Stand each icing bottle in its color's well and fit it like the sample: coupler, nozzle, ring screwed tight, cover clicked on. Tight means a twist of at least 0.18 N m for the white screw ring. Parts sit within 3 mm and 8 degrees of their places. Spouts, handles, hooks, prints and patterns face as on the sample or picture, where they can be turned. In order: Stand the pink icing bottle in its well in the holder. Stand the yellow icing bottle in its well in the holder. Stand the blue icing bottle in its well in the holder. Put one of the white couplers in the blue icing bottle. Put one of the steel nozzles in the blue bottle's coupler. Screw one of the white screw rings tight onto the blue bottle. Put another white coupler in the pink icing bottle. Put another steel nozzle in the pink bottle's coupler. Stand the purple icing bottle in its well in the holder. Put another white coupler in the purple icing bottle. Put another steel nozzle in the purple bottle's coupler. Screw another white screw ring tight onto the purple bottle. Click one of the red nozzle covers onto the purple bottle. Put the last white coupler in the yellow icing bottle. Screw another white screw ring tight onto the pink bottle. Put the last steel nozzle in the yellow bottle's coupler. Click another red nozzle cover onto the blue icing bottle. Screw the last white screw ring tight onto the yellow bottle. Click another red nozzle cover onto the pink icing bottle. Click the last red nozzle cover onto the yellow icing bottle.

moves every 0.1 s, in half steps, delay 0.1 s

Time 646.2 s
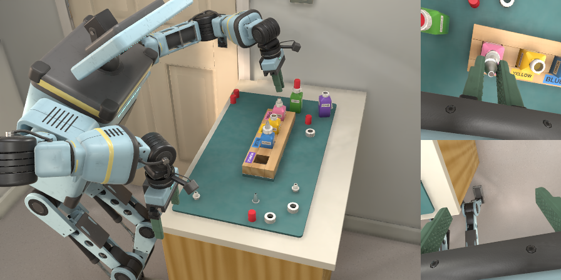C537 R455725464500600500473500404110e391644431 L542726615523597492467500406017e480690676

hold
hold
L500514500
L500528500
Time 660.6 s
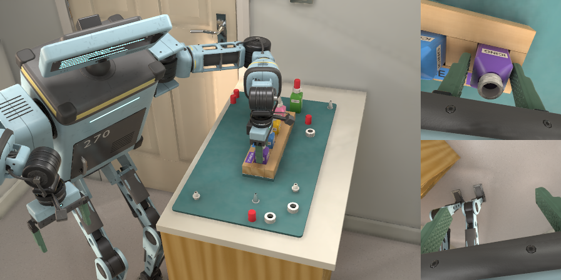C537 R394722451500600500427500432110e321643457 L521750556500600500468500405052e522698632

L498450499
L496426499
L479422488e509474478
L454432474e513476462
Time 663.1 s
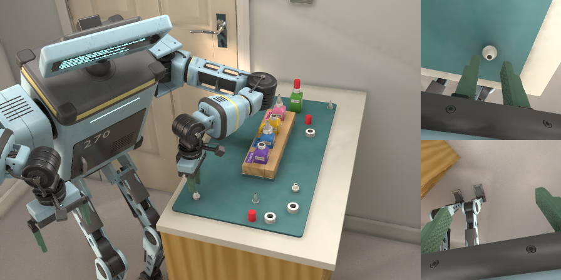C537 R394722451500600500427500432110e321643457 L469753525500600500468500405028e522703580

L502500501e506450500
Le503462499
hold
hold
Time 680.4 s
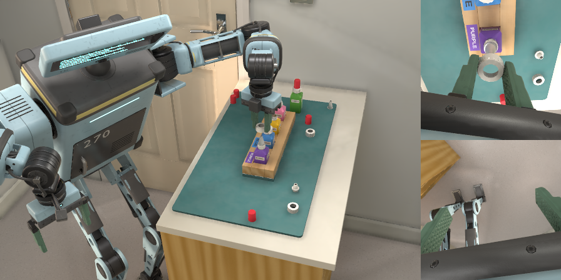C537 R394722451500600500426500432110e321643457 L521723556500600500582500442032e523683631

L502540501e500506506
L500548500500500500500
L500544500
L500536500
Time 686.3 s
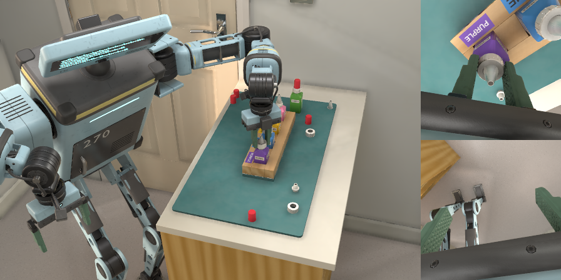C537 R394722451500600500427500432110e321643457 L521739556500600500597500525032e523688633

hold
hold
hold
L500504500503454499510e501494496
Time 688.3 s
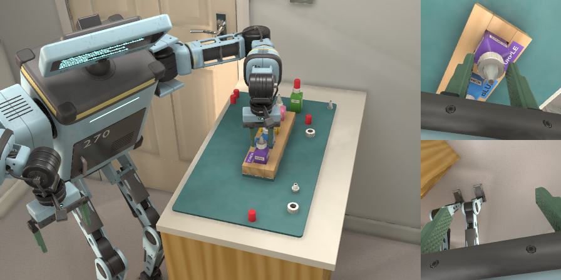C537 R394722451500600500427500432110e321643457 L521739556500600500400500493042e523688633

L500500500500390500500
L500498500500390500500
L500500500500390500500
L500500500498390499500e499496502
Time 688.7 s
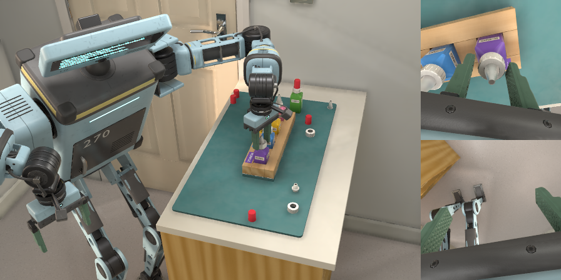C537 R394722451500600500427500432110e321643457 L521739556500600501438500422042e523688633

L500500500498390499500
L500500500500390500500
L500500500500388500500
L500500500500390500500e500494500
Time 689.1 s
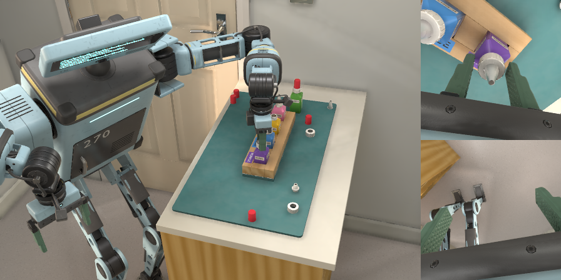C537 R394722451500600500427500432110e321643457 L521739556500600500516500401042e523688633

L500500500500390500500
L500500500500390500500
L500500500501396498500
L500500500501436498500
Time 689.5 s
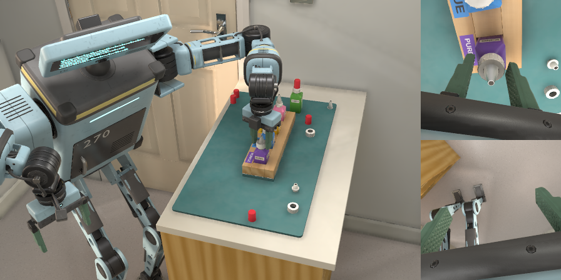C537 R394722451500600500426500432110e321643457 L521739556500600500583500445042e523687633

L500500500500478500500
hold
L500500500
L500500500500508500487
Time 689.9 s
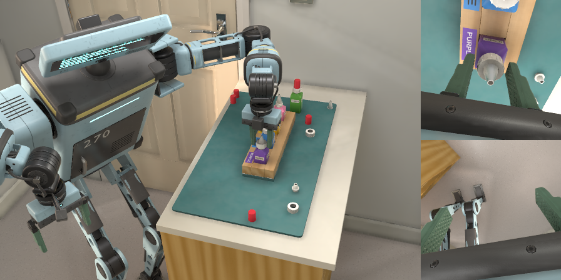C537 R394722451500600500426500432110e321643457 L521739556500600500592500462042e523688633

L500500500500546500500
L500500500500586500500e500496500
L500502500500606500500
L500502500500610500500
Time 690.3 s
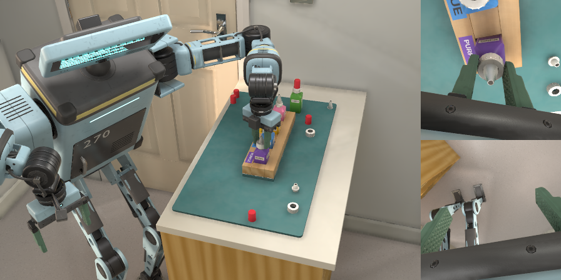C537 R394722451500600500426500432110e321643457 L521739556500600500567500426032e523687633

L500502500502610501500
L499504502502610501500e500498500
L499504502501612503500
L499506502502612501500
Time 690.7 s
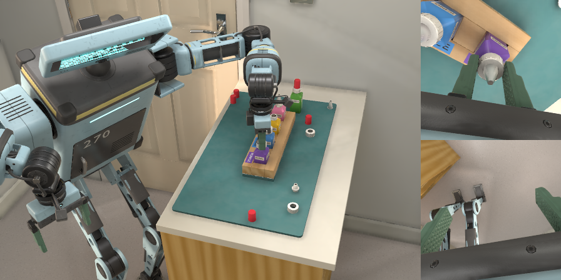C537 R394722451500600500427500432110e321643457 L521739556501600500491500400032e523688633

L499506502502612501500
L499506502502610501500e501498498
L499506502502608501500
L499506502502610501500
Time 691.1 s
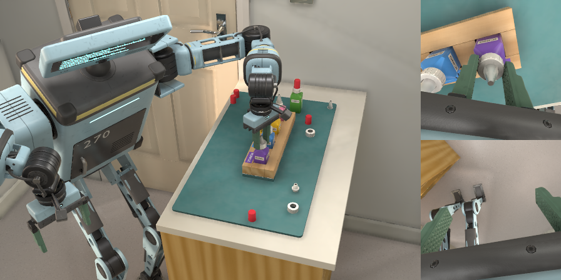C537 R394722451500600500426500432110e321643457 L521739556500600499420500440032e523688633

L501506503502610501500
L501506503503612499500e500498500
L501506503503610499500
L501506503503610499500
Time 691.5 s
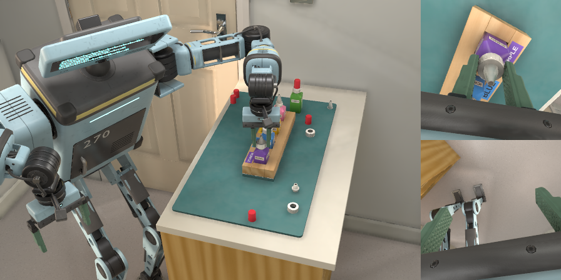C537 R394722451500600500427500432110e321643457 L521739556500600499402500518032e523688633

L501506503502610501500
L501506503503610499500e501498498
L501506503503610499500
L501506503502610501500
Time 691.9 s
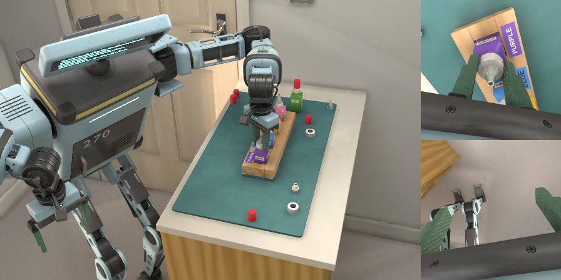C537 R394722451500600500427500432110e321643457 L521739556500600500447500585032e523688633

L501506503502610501500
L501506503500610500500
L502506501502610501500e501494498
L502506501502610501500
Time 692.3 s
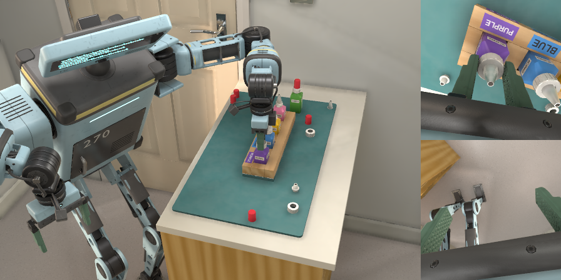C537 R394722451500600500427500432110e321643457 L521739556500600500527500596032e523689633

L502506501502610501500
L501506503500610500500
L502506501500610500500
L502506501502602501500
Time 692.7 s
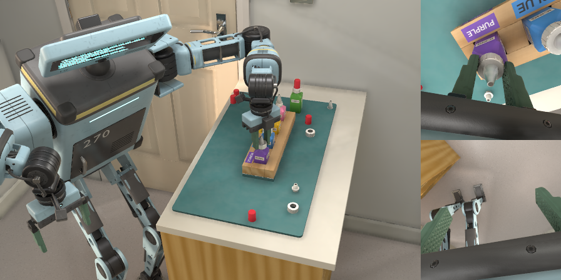C537 R394722451500600500427500432110e321643457 L521739556500600499589500545032e523688633

L500506500503566499500
hold
L500506500500504500500
hold
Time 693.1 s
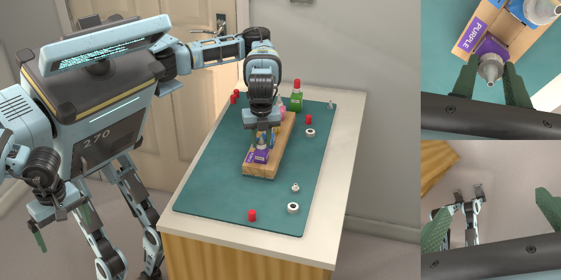C537 R394722451500600500427500432110e321643457 L521739556500600500600500508032e523689633

hold
L500504500500454500510e500492500
L500502500500408500500
L502498501501390498500
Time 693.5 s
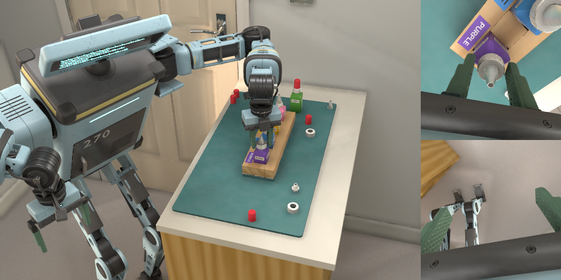C537 R394722451500600500426500432110e321643457 L521740556500600500596500529042e523688633

L500498500501388498500
L500498500500388500500
L500500500500390500500e501494498
L500500500500392500500
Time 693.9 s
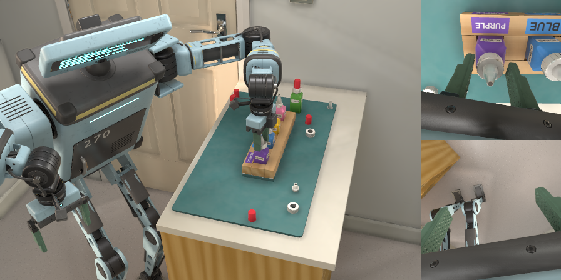C537 R394722451500600500427500432110e321643457 L521739556500600500542500591042e523689633

L500498500498392499500
L500500500498390499500
L500500500500390500500
L500500500502390501500e501494498
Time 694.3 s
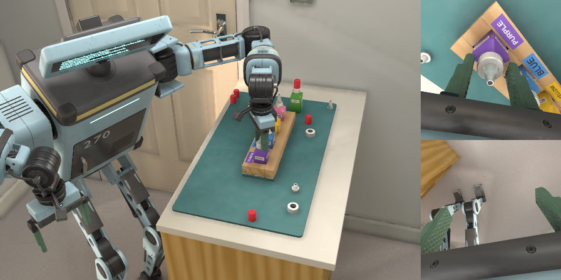C537 R394722451500600500426500432110e321644457 L521739556500600500462500593042e523688633

L500500500500390500500
L500500500501390498500
L500502500500390500500
L500500500500392500500e501496498
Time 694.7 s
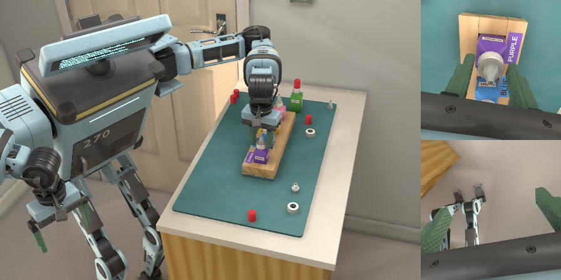C537 R394722451500600500426500432110e321643457 L521739556500600500406500535042e523688633

L500500500500390500500
L500500500498390499500
L500500500498390499500
L500500500500390500500e500496500
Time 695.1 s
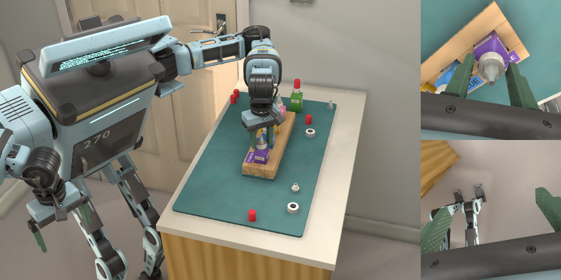C537 R394722451500600500427500432110e321643457 L521740556500600500410500455042e523688633

L500500500500390500500
L500500500500390500500
L500500500500392500500
L500500500500390500500e501496498
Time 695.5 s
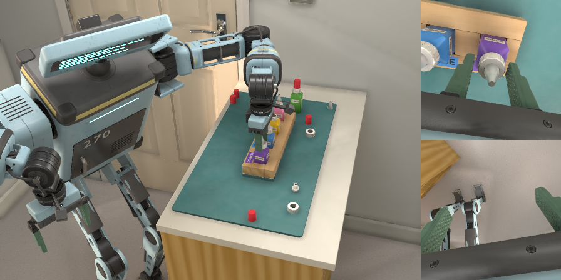C537 R394722451500600500426500432110e321643457 L521739556500600500472500404042e523688633

L500500500500398500500
L500500500500436500500
L500500500
hold
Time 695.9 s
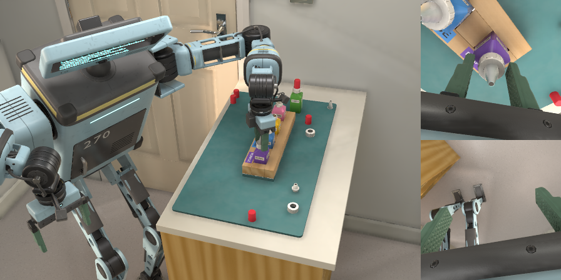C537 R394722451500600500427500432110e321644457 L521739556500600500531500405042e523687633

hold
L500500500500546500487
L500500500500592500500
L500502500500608500500e500498500
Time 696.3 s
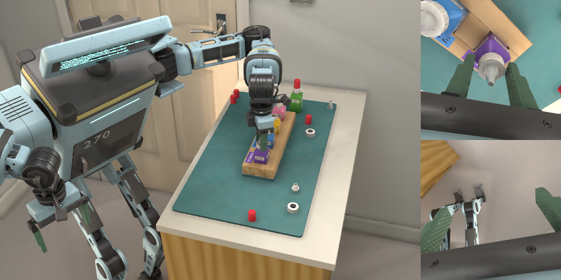C537 R394722451500600500426500432110e321644457 L521739556500600500508500400034e523688633

L500502500500608500500
L500502500500610500500
L500504500500610500497
L499504502502610501497e500498500
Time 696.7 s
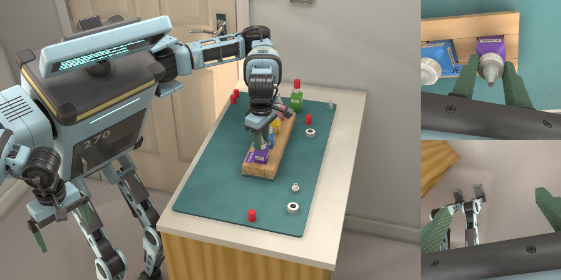C537 R394722451500600500426500432110e321644457 L521740556500600500432500426032e523688633

L499506502502608501497
L499506502502610501500
L500500500500464500500
L500498500500416500506
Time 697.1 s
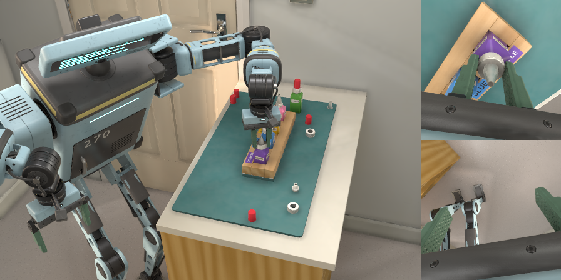C537 R394722451500600500427500432110e321643457 L521740556500600500401500489032e523688633

hold
hold
hold
L503500499500514500504
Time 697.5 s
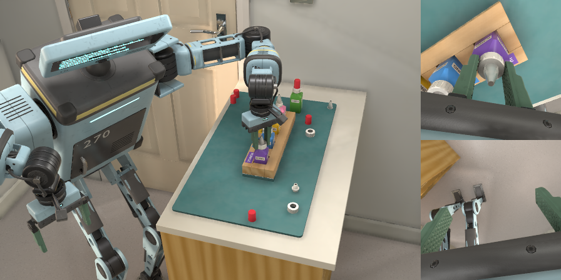C537 R394722451500600500427500432110e321643457 L521740556500600500411500454032e523688633

L503500499499528497500
L500500500499532497500
L501500498500532500500
L503500499500532500500e500494500
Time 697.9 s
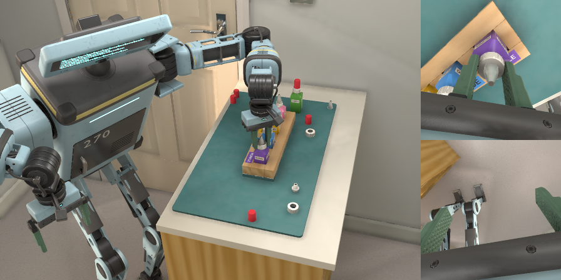C537 R394722451500600500427500432110e321643457 L521740556500600500404500471032e523689633

L501500498498534499500
L501500498499534497500
L500500500500496500500
hold
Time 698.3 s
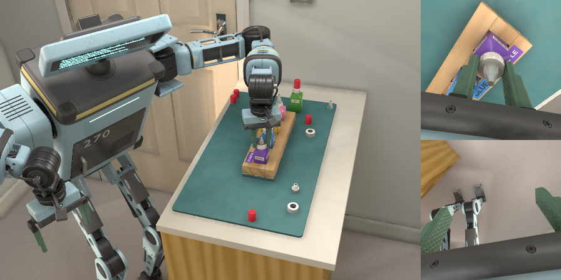C537 R394722451500600500427500432110e321643457 L521740556500600500400500490032e523688633

hold
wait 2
L500500500500500500512
hold
hold
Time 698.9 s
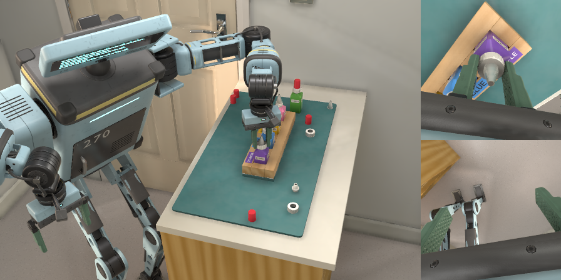C537 R394722451500600500426500432110e321643457 L521740556500600500401500483037e523688633

hold
L500498500
L500486500
L500470500
L499448491
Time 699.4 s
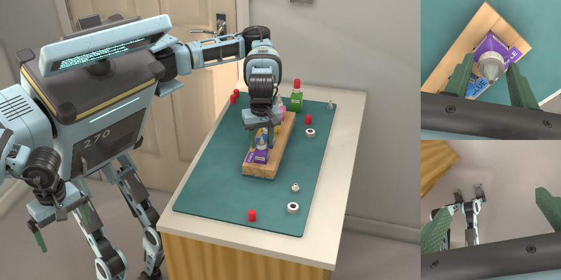C537 R394722451500600500427500432110e321643457 L521739556500600500401500483044e523688633

L496434477502498501500
L491446451502486501500
L485472428500472500500e517482425
L483498416500464500500e514486420
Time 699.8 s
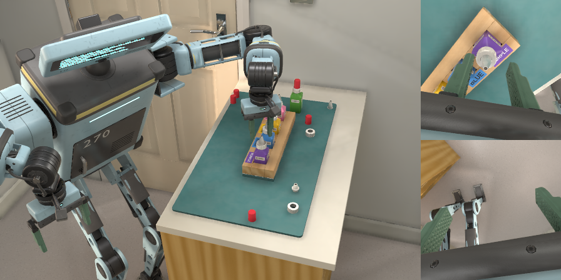C537 R394722451500600500427500432110e321643457 L520727551500600500402500479044e524685626

L484518414500462500500e510496414
L483532416500464500500e506504419
L485538419498464499491
L485540419498464499500
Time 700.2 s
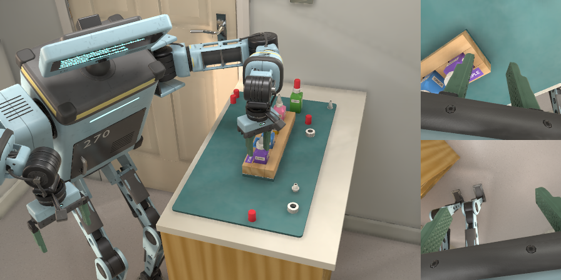C537 R394722451500600500426500432110e321643457 L517730532499600501412500453044e527683607

L485540419498464499500
L486542421500464500500
L487546424500464500500
L486552432498464499500
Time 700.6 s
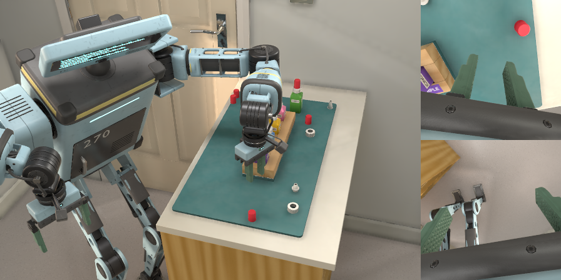C537 R394722451500600500427500432110e321643457 L513738515499600500428500431035e525687590

L488552442499464497500e483518444
L493544463500464500500
L497534480498466499500
L500520494498478499500
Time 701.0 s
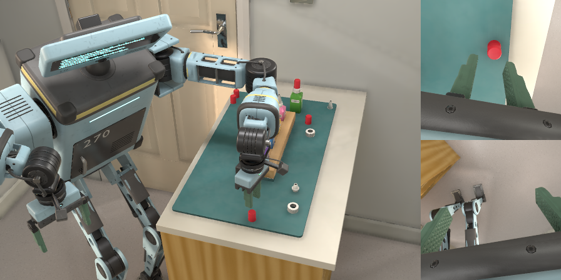C537 R394722451500600500427500432110e321643457 L511749502499600501450501414035e522691578

hold
L500498500500498500500
hold
L500500500
